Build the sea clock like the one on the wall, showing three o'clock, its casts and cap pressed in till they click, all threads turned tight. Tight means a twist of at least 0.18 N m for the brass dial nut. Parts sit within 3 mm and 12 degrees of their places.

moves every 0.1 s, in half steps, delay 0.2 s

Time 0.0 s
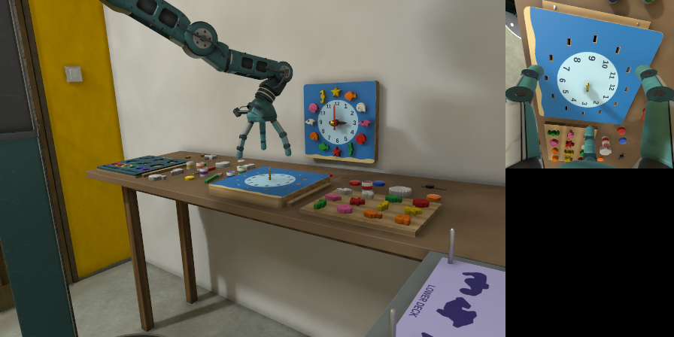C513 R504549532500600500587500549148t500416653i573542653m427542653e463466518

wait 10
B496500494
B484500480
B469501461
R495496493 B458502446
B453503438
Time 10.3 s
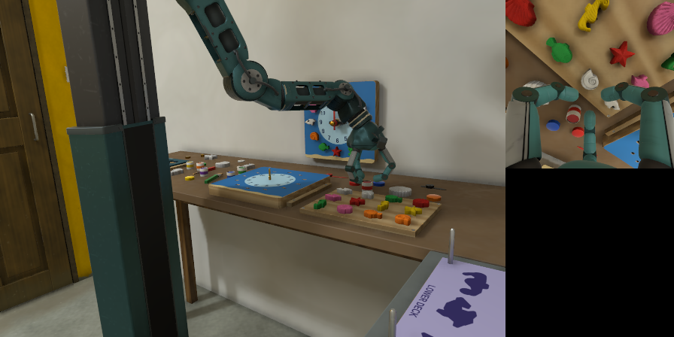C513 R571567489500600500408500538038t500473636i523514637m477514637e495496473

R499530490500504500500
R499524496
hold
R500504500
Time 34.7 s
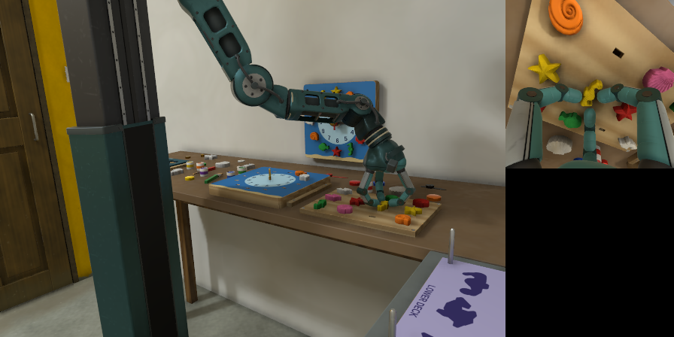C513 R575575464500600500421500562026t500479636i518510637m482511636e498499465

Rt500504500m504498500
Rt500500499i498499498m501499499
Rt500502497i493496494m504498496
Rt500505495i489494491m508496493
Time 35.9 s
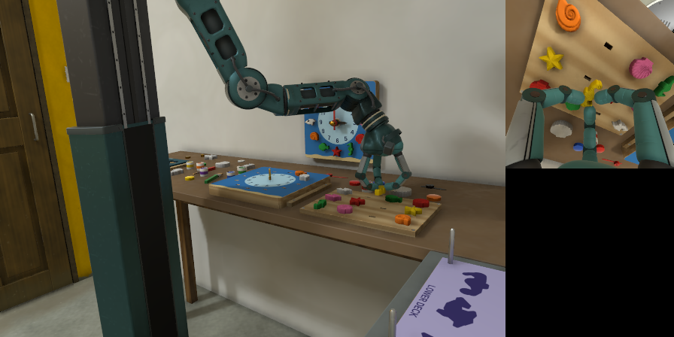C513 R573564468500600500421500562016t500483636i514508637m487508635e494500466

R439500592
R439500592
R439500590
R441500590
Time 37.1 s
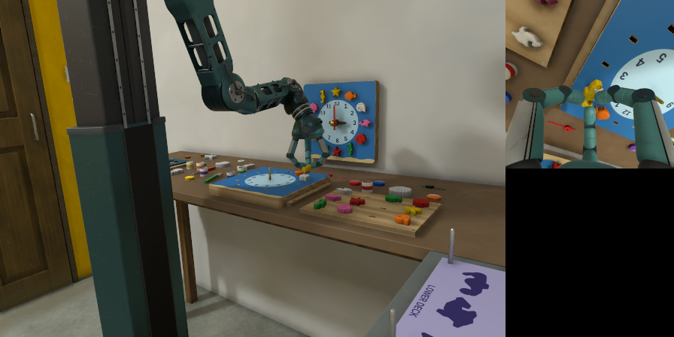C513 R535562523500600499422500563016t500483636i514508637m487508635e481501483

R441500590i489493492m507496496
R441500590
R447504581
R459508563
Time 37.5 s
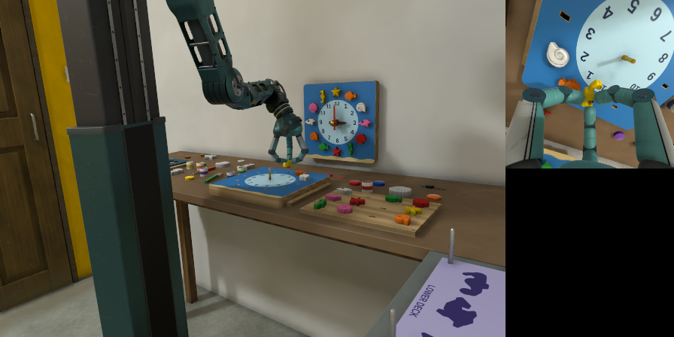C513 R523562542500600500422500563016t500483636i514508637m487508635e480497495

R474516540
R485524520
R495524507t500507495i489493491
R498514502
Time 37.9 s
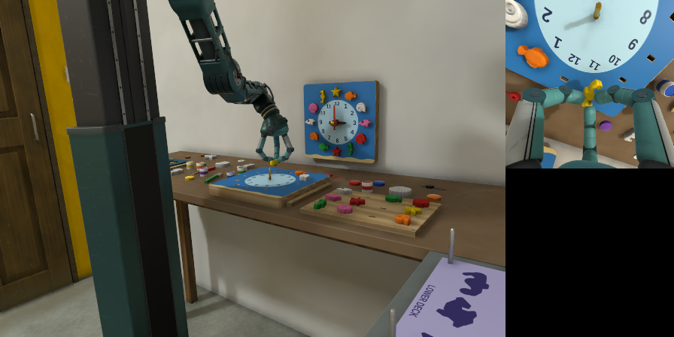C513 R514564556500600500422500562016t500483636i514508637m487508636e479491506

R500506502
hold
hold
hold
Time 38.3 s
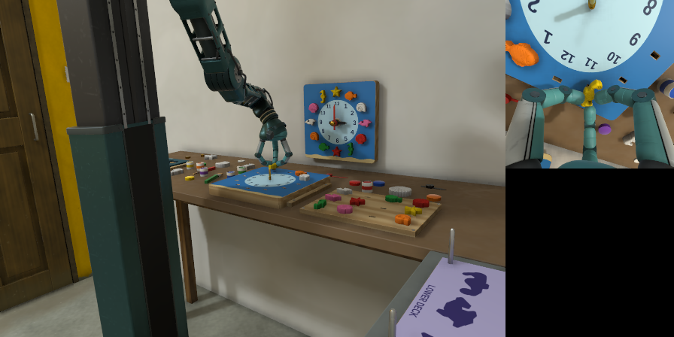C513 R513567557499600500422500563016t500483636i514508637m487508636e479489509

R500504498
R500510498
R500512500
R500510500500502498500i489492491
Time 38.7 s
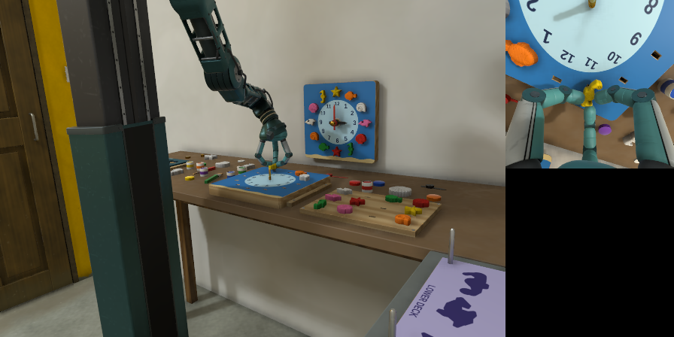C513 R513568557499600500422500563016t500483636i514508637m487508636e479489509

R500506500i489492491
R500502500500500500500i489492491
Ri489492490
Ri489492490
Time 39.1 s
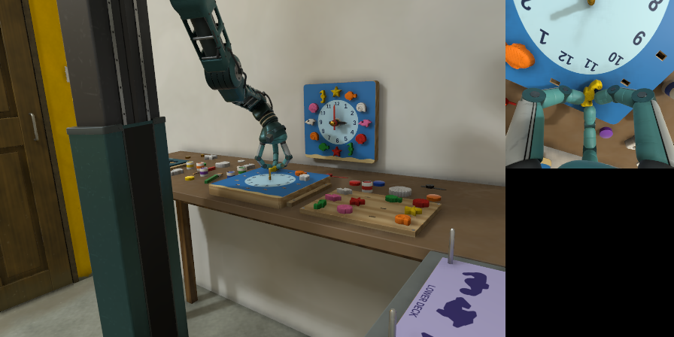C513 R513570557500600500423500563016t500483636i514508637m487508636e479489510

R500502500t500509494i487491488m509494494
R500512500t500515488i479486479m518490485e500502502
R500522500t500520484i474484471m523486478
R500528500i474483471
R500534500i473485474m524486475
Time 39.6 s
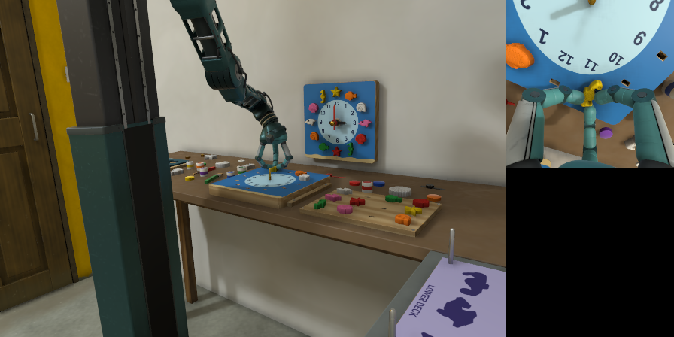C513 R513570557500600500422500563016t500483636i515508636m487508636e479488510

R500526498
R500512500m524486477
R500504500
R500496500
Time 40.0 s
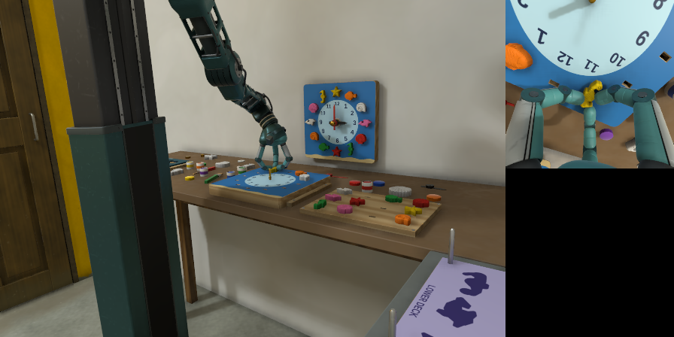C513 R513571557501600500422500563017t500482635i515509635m487508634e480487512

R500494500
R500494500
R500494500
hold
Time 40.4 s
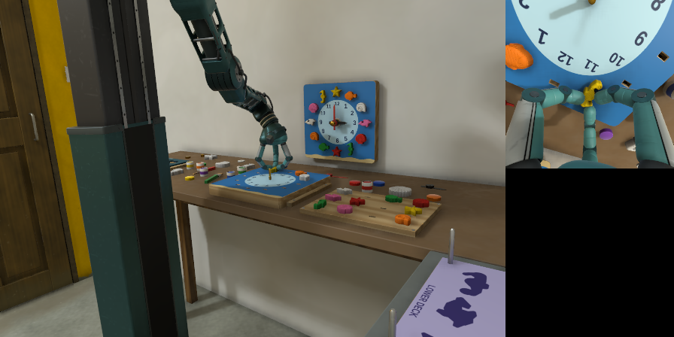C513 R513571557500600500422500563016t500483636i514508637m487508635e479489510

hold
hold
R500500500t500511493i485491489m513492490
Rt500500499i499500500m501500500
R500492500t500499500i501500500m499500500
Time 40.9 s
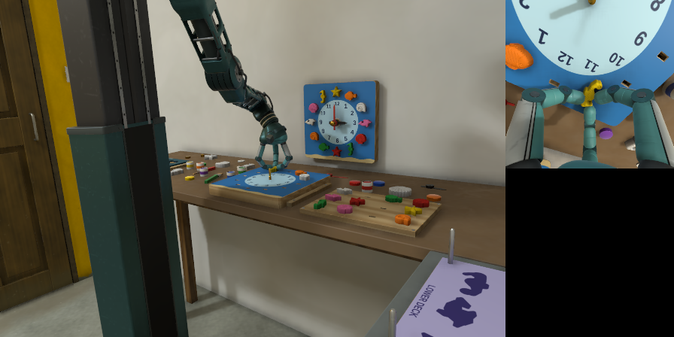C513 R513570557500600500422500563016t500483636i514508637m487508635e479489510

R500480498
R503458493t500499500
R506440483t500496500i504502500m496502500
R516444455t500491501i508505500m491505501
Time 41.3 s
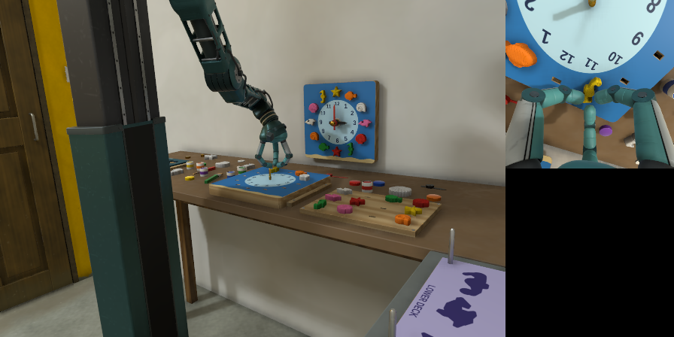C513 R513568557500600500422500563017t500482636i515509637m487508636e479490509

R527464425t500489501i510506500m489507501
R536484402t500492500
R539496395
R541502395
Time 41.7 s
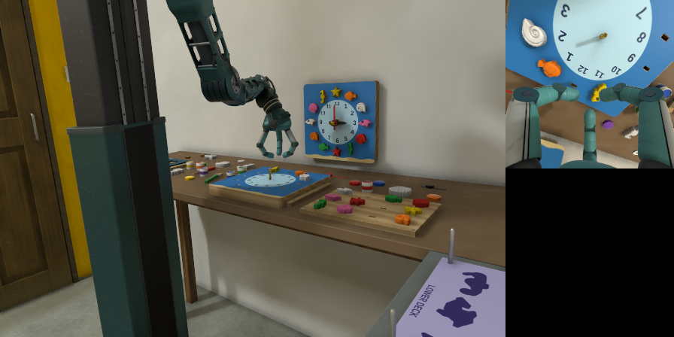C513 R517558546500600500422500563036t500472637i523513637m478513636e478496499

R541502395
R539500395
R539500395
R539500395
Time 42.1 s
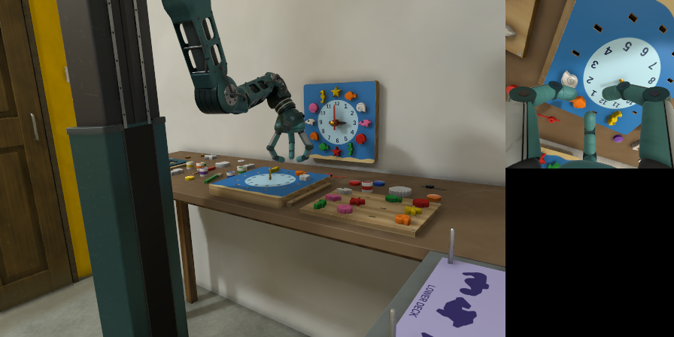C513 R526557524499600500422499563042t500470636i525515637m475515637e476503482

R539500395
R539500397
R539502397
R539502397
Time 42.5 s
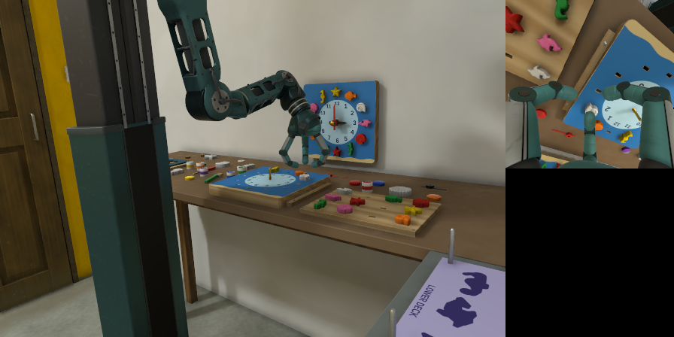C513 R534557503499600500422499563042t500470636i525515637m475515637e473506470

R539500397
R541498397500502498500
R539502397
R535508408
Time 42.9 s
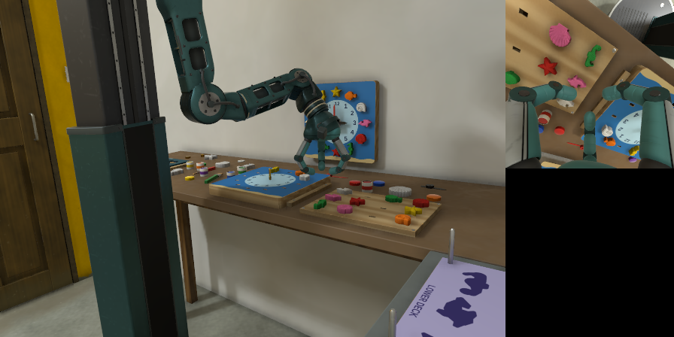C513 R542557481499600501422499563042t500470636i525515637m475515637e470507464

R531516421
R520530446
R511542468
R506544487
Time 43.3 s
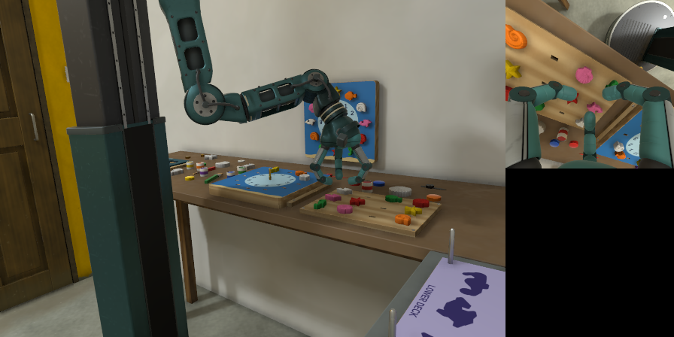C513 R549560463500600501423499564042t500470636i525515637m475515637e471507462

R503538495
R500526500
R500512500
hold
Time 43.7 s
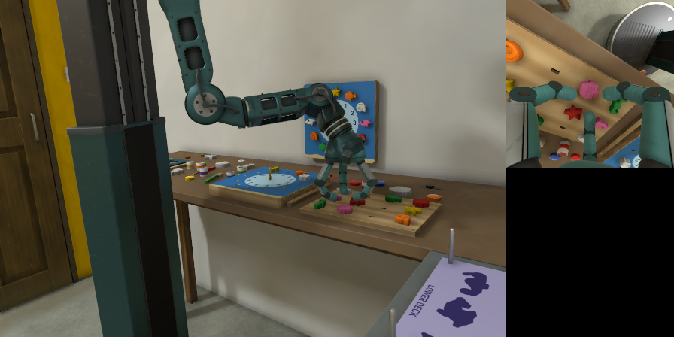C513 R550568460500600500423499564042t500470636i525515637m475515637e472507461

R500500500
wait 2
R500512500
R500522502
R500526502500502500500
